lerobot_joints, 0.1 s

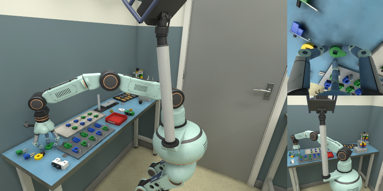R joints -44 59 45 -7 70 140, 475 474 22, 0 0 -100, -7 -100 0, 44, tips 0 -29 146, 26 15 147, -26 15 147. Torso joints 244. Base. Camera -291 897 597, 41 -84 -36, -89 -45 3
{"j1.pos": -43.8, "j2.pos": 58.8, "j3.pos": 44.6, "j4.pos": -7.0, "j5.pos": 69.8, "j6.pos": 139.6, "grip.pos": 31, "thumb_x.pos": 0.0, "thumb_y.pos": -29.5, "thumb_z.pos": 146.5, "index_x.pos": 26.1, "index_y.pos": 15.0, "index_z.pos": 146.9, "middle_x.pos": -25.9, "middle_y.pos": 15.1, "middle_z.pos": 146.9, "t1.pos": 243.9, "forward.pos": 0.0, "left.pos": 0.0, "turn_left.pos": 0.0}

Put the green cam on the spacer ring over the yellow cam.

{"j1.pos": -43.7, "j2.pos": 59.2, "j3.pos": 44.7, "j4.pos": -7.1, "j5.pos": 69.4, "j6.pos": 139.7, "grip.pos": 13, "thumb_x.pos": 0.0, "thumb_y.pos": -21.6, "thumb_z.pos": 146.0, "index_x.pos": 17.3, "index_y.pos": 9.9, "index_z.pos": 145.9, "middle_x.pos": -17.5, "middle_y.pos": 10.1, "middle_z.pos": 145.9, "t1.pos": 243.9, "forward.pos": 0.0, "left.pos": -0.2, "turn_left.pos": 0.0}
